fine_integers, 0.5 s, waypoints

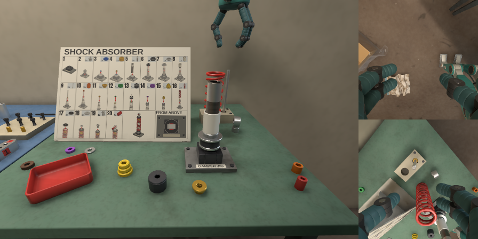R 458 -585 280, -2 -1 -100, -100 -5 2, 51, tips 0 -35 145, 12 33 147, -12 34 147. L 317 464 307, 0 0 -100, 0 -100 0, 60, tips 0 39 145, 12 -38 146, -12 -38 146. Base. Head -46 25. Camera 172 -66 277, 63 -65 -42, -72 -70 0
45766,-58479,28003,22618,-21526,-60,5076,0,-3459,14511,1151,3295,14682,-1152,3358,14707,31654,46391,30741,-31403,20,5,5957,0,3896,14534,1152,-3770,14610,-1152,-3770,14610,0,0,0,-7984,4311

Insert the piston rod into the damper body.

46753,-60855,24587,23158,-20922,69,5118,0,-3462,14504,1152,3305,14675,-1151,3369,14701,31635,46399,30760,-31404,22,0,6004,0,3925,14537,1152,-3799,14611,-1151,-3799,14611,6,-3,0,-7975,4311
